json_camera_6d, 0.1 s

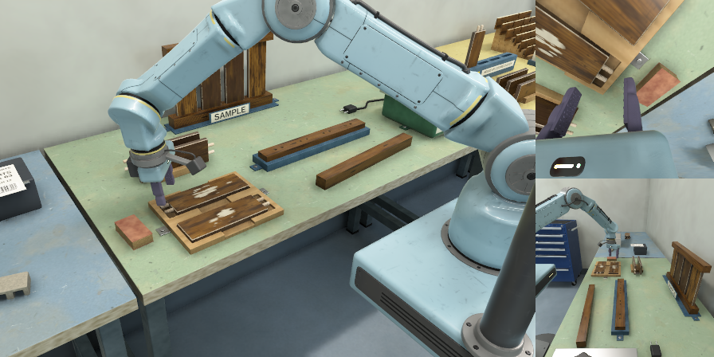R -208 38 913, 8 83 56, -7 56 -82, 61. Base. Camera 592, 2 -84 -53
{"arm": {"position": [-0.208, 0.038, 0.913], "rotation": [0.994, -0.023, -0.105, -0.074, 0.561, -0.825], "gripper": 0.061}, "base": [0.000, 0.000, 0.000]}

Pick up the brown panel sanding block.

{"arm": {"position": [-0.229, 0.045, 0.901], "rotation": [0.972, 0.069, -0.224, -0.225, 0.542, -0.809], "gripper": 0.061}, "base": [0.000, 0.000, 0.000]}
